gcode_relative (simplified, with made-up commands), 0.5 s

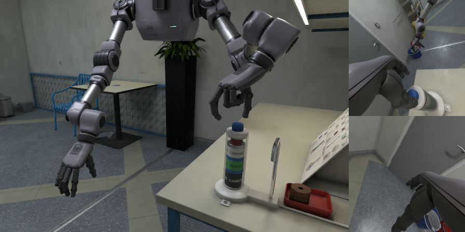R 617 -82 786, 0 0 -100, 100 0 0, 96, tips 15 -12 123, 26 105 124, 5 106 125, -16 106 122, -40 102 103. L 549 392 1060, 0 0 -100, -44 90 0, 62, tips 15 -8 124, 24 -85 126, 5 -85 125, -11 -40 66, -27 -38 59. Base. Camera 1162 443 1226, -91 -32 -28, -33 94 0

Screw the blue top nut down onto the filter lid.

T2 G91 G1 X-10.2 Y-47.5 Z32.0 A0.0 B0.0 C14.6 S62.7
